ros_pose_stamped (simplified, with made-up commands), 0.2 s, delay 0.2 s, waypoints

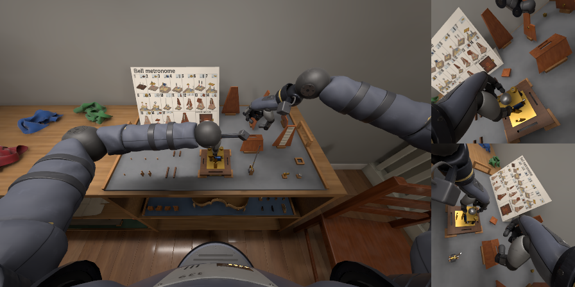R 535 -148 1026, 0 0 -100, 64 77 0, 11, tips 17 29 106, 17 66 108, 6 43 74, -10 40 66, -21 39 59. L 506 2 924, -1 -2 -100, -100 -1 1, 22, tips 15 -21 125, 15 -72 126, 6 -44 69, -10 -41 61, -21 -40 55. Base. Head 0 50. Camera 127 0 1410, 64 0 -77, 0 -100 0
right_pose: {position: {x: 0.5350, y: -0.1479, z: 1.0262}, orientation: {x: 0.340, y: 0.940, z: 0.000, w: 0.000}}
right_gripper: {position: 0.0109}
right_thumb: {thumb_x: 0.0173, thumb_y: 0.0286, thumb_z: 0.1060}
right_index: {index_x: 0.0174, index_y: 0.0657, index_z: 0.1079}
right_middle: {middle_x: 0.0062, middle_y: 0.0434, middle_z: 0.0741}
right_ring: {ring_x: -0.0099, ring_y: 0.0404, ring_z: 0.0658}
right_little: {little_x: -0.0211, little_y: 0.0388, little_z: 0.0593}
left_pose: {position: {x: 0.5058, y: 0.0021, z: 0.9237}, orientation: {x: 0.710, y: -0.704, z: 0.006, w: 0.011}}
left_gripper: {position: 0.0216}
left_thumb: {thumb_x: 0.0145, thumb_y: -0.0215, thumb_z: 0.1246}
left_index: {index_x: 0.0151, index_y: -0.0722, index_z: 0.1255}
left_middle: {middle_x: 0.0061, middle_y: -0.0439, middle_z: 0.0693}
left_ring: {ring_x: -0.0102, ring_y: -0.0414, ring_z: 0.0609}
left_little: {little_x: -0.0213, little_y: -0.0395, little_z: 0.0545}
base: {forward: 0.0000, left: 0.0000, turn_left: 0.000}
head: {pan: 0.002, tilt: 0.873}

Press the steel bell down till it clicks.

right_pose: {position: {x: 0.5350, y: -0.1477, z: 1.0262}, orientation: {x: 0.346, y: 0.938, z: 0.001, w: -0.001}}
right_gripper: {position: 0.0104}
right_thumb: {thumb_x: 0.0173, thumb_y: 0.0285, thumb_z: 0.1060}
right_index: {index_x: 0.0173, index_y: 0.0655, index_z: 0.1078}
right_middle: {middle_x: 0.0062, middle_y: 0.0433, middle_z: 0.0738}
right_ring: {ring_x: -0.0099, ring_y: 0.0404, ring_z: 0.0653}
right_little: {little_x: -0.0214, little_y: 0.0388, little_z: 0.0587}
left_pose: {position: {x: 0.4847, y: 0.0014, z: 0.9454}, orientation: {x: 0.710, y: -0.704, z: 0.006, w: 0.011}}
left_gripper: {position: 0.0219}
left_thumb: {thumb_x: 0.0148, thumb_y: -0.0221, thumb_z: 0.1246}
left_index: {index_x: 0.0150, index_y: -0.0714, index_z: 0.1254}
left_middle: {middle_x: 0.0061, middle_y: -0.0441, middle_z: 0.0724}
left_ring: {ring_x: -0.0102, ring_y: -0.0421, ring_z: 0.0631}
left_little: {little_x: -0.0210, little_y: -0.0387, little_z: 0.0583}
base: {forward: -0.0001, left: 0.0000, turn_left: -0.001}
head: {pan: 0.004, tilt: 0.872}
